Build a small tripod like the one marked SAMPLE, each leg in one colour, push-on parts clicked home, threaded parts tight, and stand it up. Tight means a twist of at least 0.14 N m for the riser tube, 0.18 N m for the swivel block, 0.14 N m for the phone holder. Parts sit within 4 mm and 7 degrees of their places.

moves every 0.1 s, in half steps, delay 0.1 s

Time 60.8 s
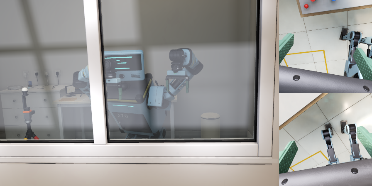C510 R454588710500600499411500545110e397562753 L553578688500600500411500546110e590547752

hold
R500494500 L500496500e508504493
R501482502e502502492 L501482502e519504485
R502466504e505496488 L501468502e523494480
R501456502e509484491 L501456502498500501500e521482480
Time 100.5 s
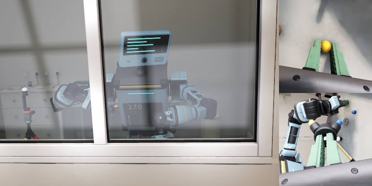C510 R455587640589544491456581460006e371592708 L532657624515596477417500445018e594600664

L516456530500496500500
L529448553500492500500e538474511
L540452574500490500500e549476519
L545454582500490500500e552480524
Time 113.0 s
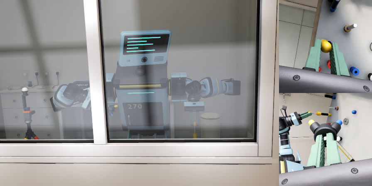C510 R455587641590544491456581460006e371591708 L574620650495590457401500511017e643580710

L500474500
L501470502
L500480500
L500492500
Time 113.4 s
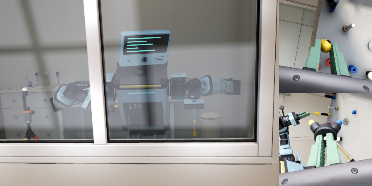C510 R455587640589544491456581460006e371591708 L574616650495591458401500511017e642579709

hold
hold
L512454498
Re498500501 L523410496e500474504
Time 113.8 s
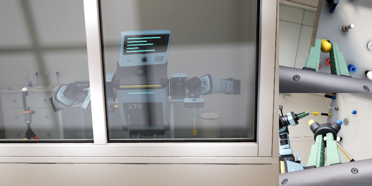C510 R455587640589544491456581460006e371591708 L574615650495591458401500511017e642578709

L530396500e498470505
L534410509
L543450529
L546500546
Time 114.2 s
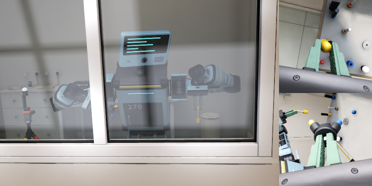C510 R455588640589544491456581460006e371591708 L579596650494591458401499512017e643574710

L522548536
L493582513502500499500
L472600495
L466598489
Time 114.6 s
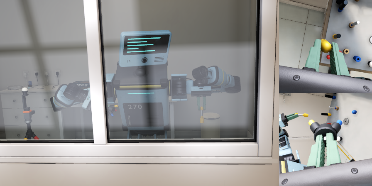C510 R455587641589544491456581460006e371591708 L584603657495591458401500511017e646577721

L478562494
L493522499
hold
hold
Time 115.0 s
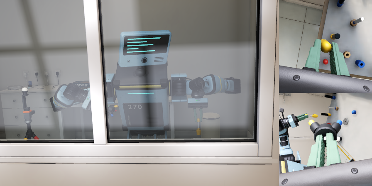C510 R455587640589544491456581460006e371591708 L580617655495591459401500511017e646579719

hold
L521486468
L543472437
L550470429
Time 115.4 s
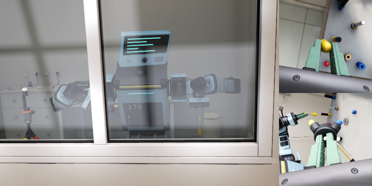C510 R455587640590544491456581460006e371591708 L583615651495591459401500511017e646579718

L542474440
L520484466
L496498493
L471512525
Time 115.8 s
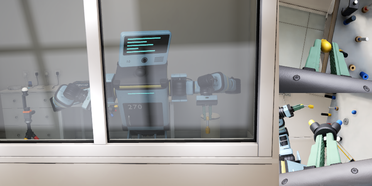C510 R455587640589544491456581460006e371591708 L589611641495591459401500511017e645578716

L450522550
L441526562
L442526561
L464518538
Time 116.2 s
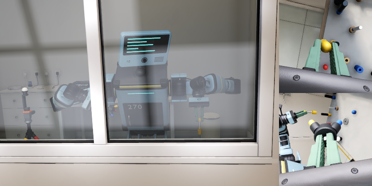C510 R455587640589544491456581460006e371591708 L579615651496591458401500511017e645579715

L487508514
hold
L500500500
L498500496
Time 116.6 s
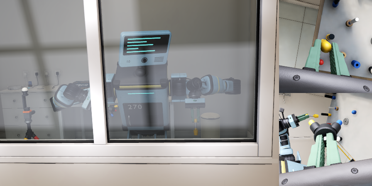C510 R455587640589544491456581460006e371591708 L576617654495591459401500511017e644579714

L492504482498500501500e495494482
L487510468e492494473
L490514474
L494518489
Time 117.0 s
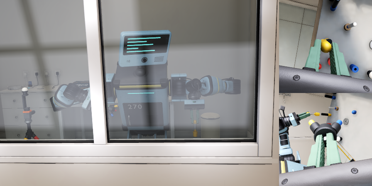C510 R455588640589544491456581460006e371591708 L574618650495591458401500511017e643578710

L499518498
L501516502
L501512502500500500500
hold
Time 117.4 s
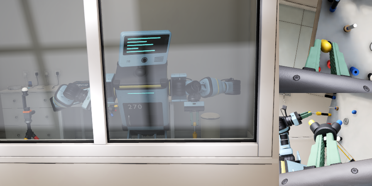C510 R455587641590544491456581460006e371591708 L574620650495590457401500511017e643579710

hold
L500500500
L500486500
L501474497
L500470500
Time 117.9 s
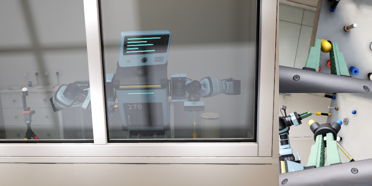C510 R455588640589544491456581461006e371591708 L573619649495591458401500511017e643579709

L501480502
hold
hold
hold
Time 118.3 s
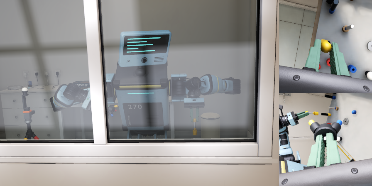C510 R455587640589544491456581460006e371591708 L574615650495591458401500511017e642578709

L523506521
L544512538502500499500
L535508531
hold
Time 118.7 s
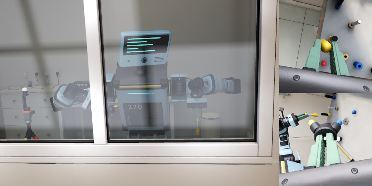C510 R455587640590544491457581460006e371591708 L579617654495591458401500511017e645578716

hold
hold
hold
L522488470
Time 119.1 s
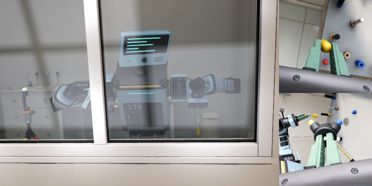C510 R455588640590544491456581460006e371591708 L580617655495591459401500511017e646578719

L544474439
L548470430
L540474439
L520486466
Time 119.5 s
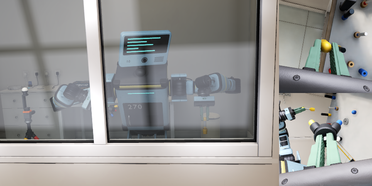C510 R455587640589544491456581460006e371591708 L588612643495591459401499512017e645578717

L497498495
L471512525
L451522548
L441526562
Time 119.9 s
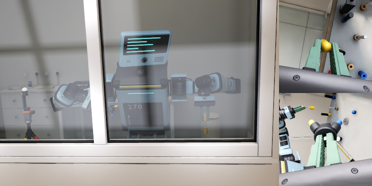C510 R455587640589544491456581460006e371591708 L585612644495591458401500511017e645578715

L441526562
L462518539
L487506514
hold
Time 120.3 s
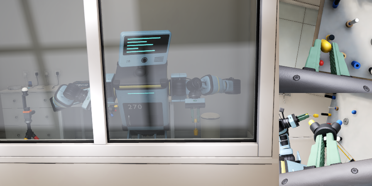C510 R455587640590544491456581460006e371591708 L575617654496591458401500511017e644579714

hold
hold
L493506483
L487512468498500501500e490498469
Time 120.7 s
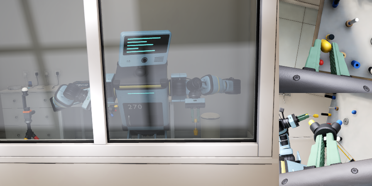C510 R455587640589544491456581460006e371591708 L576617654495591459401500511017e644579713

L488518474e490500478
L494518489e498500492
L500518500
L501512502
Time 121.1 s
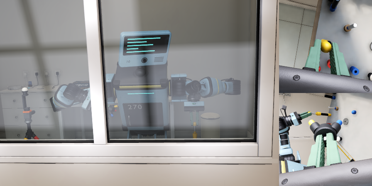C510 R455588640589544491456581460006e371591708 L573620649495591458401500511017e643579709

L500514500
L500514500502500499500
hold
hold
L500500500
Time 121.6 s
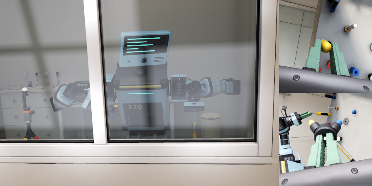C510 R455587641590544491456581460006e371591708 L574620650495590457401500511017e643579710

L500488500
L502474499
L501470502
L500480500
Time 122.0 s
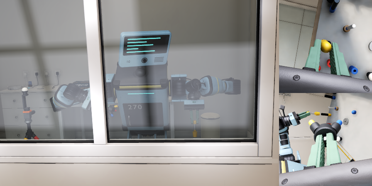C510 R455588640589544491456581460006e371591708 L574617650495591458401500511017e643578709

hold
hold
hold
L525506521
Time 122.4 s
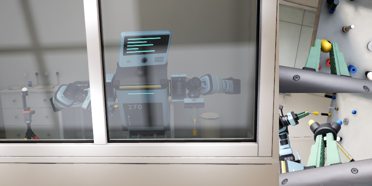C510 R455587640589544491456581460006e371591708 L574615649495591458401500511017e642578709

L544510538502500499500
L535508531
hold
hold
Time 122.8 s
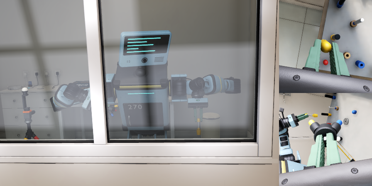C510 R456587641589544491456581460006e371591708 L580617655495591458401500511017e646579719

hold
hold
hold
hold
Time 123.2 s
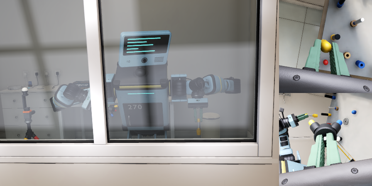C510 R455587640589544491456581460006e371591708 L580617655496591458401500511017e646579718

L501500493
L499500457
L497500424
L491500439
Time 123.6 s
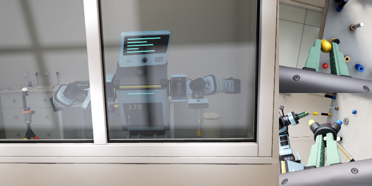C510 R455587641589544491456581460006e371591708 L580617649495591459401500511017e645579716

L489498483
L485498540
L482500576
L487500560
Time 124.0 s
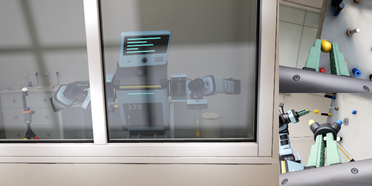C510 R455587640590544491456581460006e371591708 L577617649496591458401500511017e643579711

L496500523
hold
hold
hold
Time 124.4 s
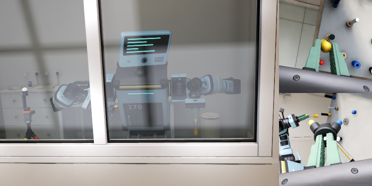C510 R455588640589544491456581460006e371591708 L576617654496591459401500511017e644579714

L490504482
L483510466498500501500
L486518471
L495520487
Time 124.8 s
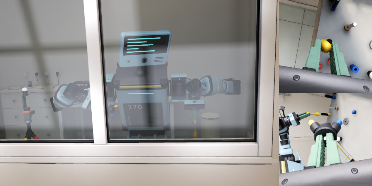C510 R455588640589544491456581460006e371591708 L574618650495591458401500511017e643579710

L499518498
L500514500
L500514500
hold
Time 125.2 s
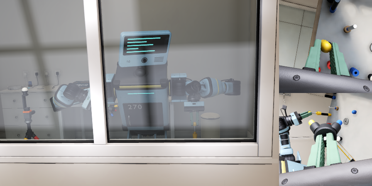C510 R455587641590544491456581460006e371591708 L574620649495590457401500511017e643580709

hold
L501500502
L501488502e498492496
L499474498e500486496
L500470500
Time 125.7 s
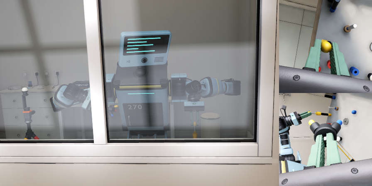C510 R455588640589544491456581460006e371591708 L574619649495591458401500511017e642579709

L500480500
hold
hold
hold
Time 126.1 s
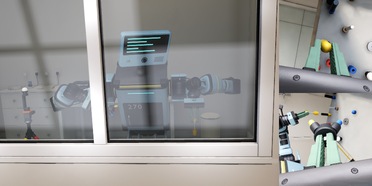C510 R455587640589544491456581460006e371591708 L573615649495591458401500511017e642578708

L524506523
L545512541502500499500
L536508533
hold
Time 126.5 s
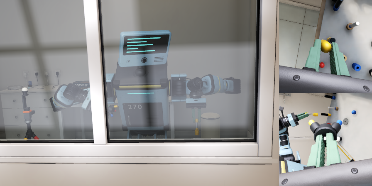C510 R455588640590544491457581460006e371591708 L578616653495591458401500511017e645578716

hold
hold
L501500502
L498500501
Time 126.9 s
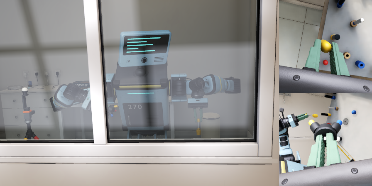C510 R455588640590544491456581460006e371591708 L580617655496591459401500511017e646578718

L481502490
L463502479
L456504474497500499500
L457504476
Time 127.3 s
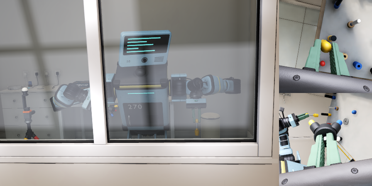C510 R455587640589544491456581460006e371591708 L576617653496591459401500511017e644578713

L472512486498500501500
L487518493
L497518499
L500514500
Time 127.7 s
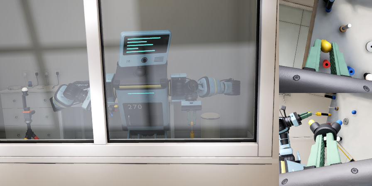C510 R455587640589544491456581460006e371591708 L570620649496590457401500511017e641579705

L500508500
L500504500
hold
hold
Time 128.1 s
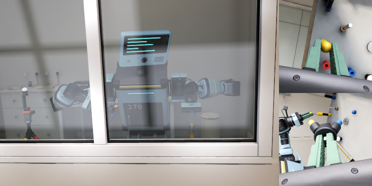C510 R455587640589544491456581460006e371591708 L570622649496590457401500511017e641580705

L500508500
L500516500
hold
L501506502500500500520
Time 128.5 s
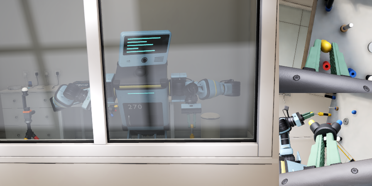C510 R455587640590544491456581460006e371591708 L570623649496590457401500511017e641580705

hold
hold
hold
L500500500503500501500
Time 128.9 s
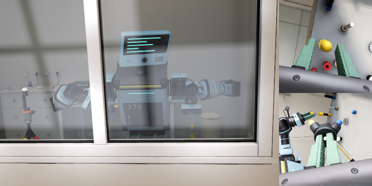C510 R455588640589544491456581460006e371591708 L570624649496590457401500511037e641580705

L500506500515500499500
L502510499528500496500
L502510499534500495500e482490462
L500510500536500494500
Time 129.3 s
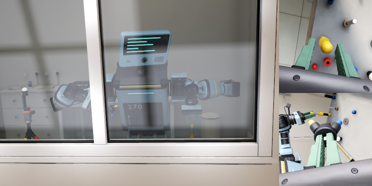C510 R455587640589544491456581460006e371591708 L570625649497595470401500511037e639580702

L501510502536500494500
L499512503535500497500
L501524502526500497500
L501536502517500498500
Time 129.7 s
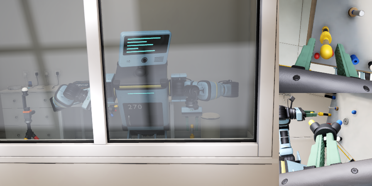C510 R455587640589544491456581460006e371591708 L570628649499600495401500512037e635579694

L501548502
L499554498
L500548500
L500538500
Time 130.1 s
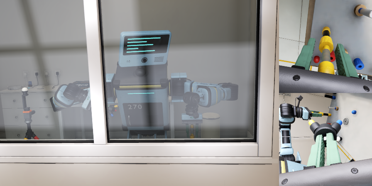C510 R455587640589544491456581460006e371591708 L570638650500600500401500512037e633582692

L500528500
L501536502
L502536504
L505536504504500500500
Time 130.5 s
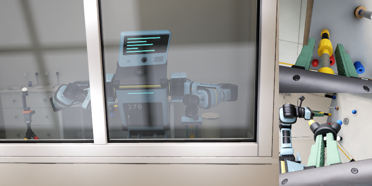C510 R455587641590543491457581460006e371591708 L569640649500600498401500512037e633584692

hold
hold
L504536503504500498462
hold
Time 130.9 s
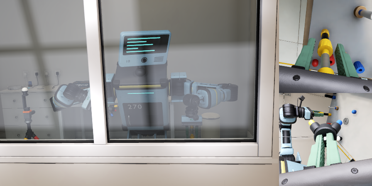C510 R455587641590544491457581460006e371591708 L569640649499600498401500512037e633584692

L505536504
hold
L503534505
L503520505
L502504504e499494498
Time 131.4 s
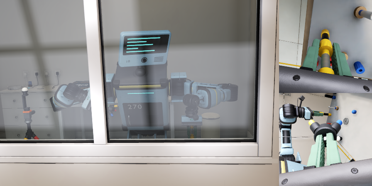C510 R455587641590544491457581460006e371591708 L569640649500600498401500512023e633584692

L499486503504498500500e498488496
L493468499504498503500e497486495
L472454495507494512500
L449452489512490521500
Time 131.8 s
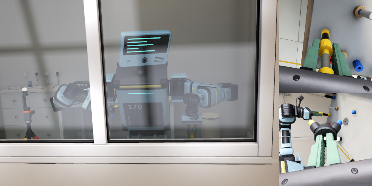C510 R455588640589544491456581460006e371591708 L569637649499600500401499511022e633582691

L437458485514486526500
L431460483516484530500
L431458483515484531500
L431458483515484531500
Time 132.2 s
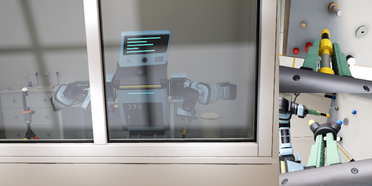C510 R455587640589544491456581460006e371591708 L556627646481598509402480500022e628581686

L429458482515484531500e478496476
L429458482515484531500e479496478
L430456481516484530500
L430456481517484532500
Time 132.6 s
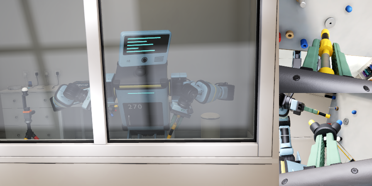C510 R455587640589544491456581460006e371591708 L541618642458589516410460485022e623581680

L431456483517484532500
L431456483519486531500
L431456483521488530500
L433456482523490529500e464506472
